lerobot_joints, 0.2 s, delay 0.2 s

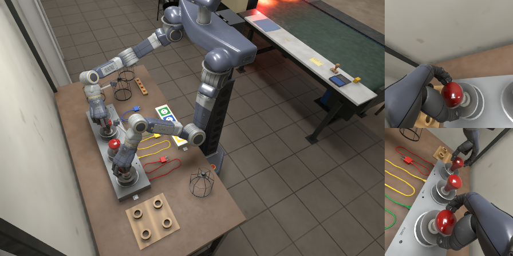R joints 12 62 -55 57 75 -76 -51, 574 -1 151, -1 -1 -100, 15 99 -1, 62, tips 15 9 124, 24 85 125, 7 85 125, -10 40 66, -21 39 60. L joints 29 36 -33 90 -1 -89 34, 574 291 150, 0 0 -100, -87 -50 0, 62, tips 15 -8 124, 24 -85 126, 6 -85 126, -10 -40 66, -22 -39 60. Torso joints 627. Base. Camera 610 877 1117, -34 -52 -78, -88 48 6
{"right_j1.pos": 12.4, "right_j2.pos": 61.8, "right_j3.pos": -54.8, "right_j4.pos": 57.4, "right_j5.pos": 74.9, "right_j6.pos": -76.2, "right_j7.pos": -50.6, "right_grip.pos": 64, "right_thumb_x.pos": 14.9, "right_thumb_y.pos": 8.7, "right_thumb_z.pos": 124.4, "right_index_x.pos": 23.6, "right_index_y.pos": 85.0, "right_index_z.pos": 125.4, "right_middle_x.pos": 6.9, "right_middle_y.pos": 85.4, "right_middle_z.pos": 125.4, "right_ring_x.pos": -10.2, "right_ring_y.pos": 40.4, "right_ring_z.pos": 66.2, "right_little_x.pos": -21.3, "right_little_y.pos": 39.1, "right_little_z.pos": 59.5, "left_j1.pos": 28.7, "left_j2.pos": 35.9, "left_j3.pos": -32.8, "left_j4.pos": 89.9, "left_j5.pos": -1.1, "left_j6.pos": -89.1, "left_j7.pos": 34.0, "left_grip.pos": 64, "left_thumb_x.pos": 15.2, "left_thumb_y.pos": -8.5, "left_thumb_z.pos": 124.4, "left_index_x.pos": 24.1, "left_index_y.pos": -85.3, "left_index_z.pos": 125.7, "left_middle_x.pos": 6.5, "left_middle_y.pos": -85.2, "left_middle_z.pos": 125.6, "left_ring_x.pos": -9.9, "left_ring_y.pos": -40.2, "left_ring_z.pos": 66.2, "left_little_x.pos": -21.6, "left_little_y.pos": -39.0, "left_little_z.pos": 59.9, "t1.pos": 627.2, "forward.pos": 0.0, "left.pos": 0.0, "turn_left.pos": 0.0}

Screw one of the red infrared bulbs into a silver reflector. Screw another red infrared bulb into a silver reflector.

{"right_j1.pos": 0.0, "right_j2.pos": 72.0, "right_j3.pos": -52.0, "right_j4.pos": 29.4, "right_j5.pos": 85.4, "right_j6.pos": -92.2, "right_j7.pos": -91.5, "right_grip.pos": 64, "right_thumb_x.pos": 14.7, "right_thumb_y.pos": 8.8, "right_thumb_z.pos": 124.5, "right_index_x.pos": 23.6, "right_index_y.pos": 84.9, "right_index_z.pos": 125.5, "right_middle_x.pos": 6.9, "right_middle_y.pos": 85.3, "right_middle_z.pos": 125.4, "right_ring_x.pos": -10.2, "right_ring_y.pos": 40.5, "right_ring_z.pos": 65.4, "right_little_x.pos": -20.9, "right_little_y.pos": 39.2, "right_little_z.pos": 59.6, "left_j1.pos": 16.7, "left_j2.pos": 41.8, "left_j3.pos": -29.2, "left_j4.pos": 79.5, "left_j5.pos": -16.4, "left_j6.pos": -104.3, "left_j7.pos": 66.1, "left_grip.pos": 65, "left_thumb_x.pos": 15.3, "left_thumb_y.pos": -8.5, "left_thumb_z.pos": 124.4, "left_index_x.pos": 24.1, "left_index_y.pos": -85.4, "left_index_z.pos": 125.7, "left_middle_x.pos": 6.4, "left_middle_y.pos": -85.0, "left_middle_z.pos": 125.6, "left_ring_x.pos": -9.9, "left_ring_y.pos": -40.3, "left_ring_z.pos": 65.9, "left_little_x.pos": -21.4, "left_little_y.pos": -39.0, "left_little_z.pos": 59.9, "t1.pos": 627.1, "forward.pos": 0.0, "left.pos": 0.0, "turn_left.pos": 0.0}
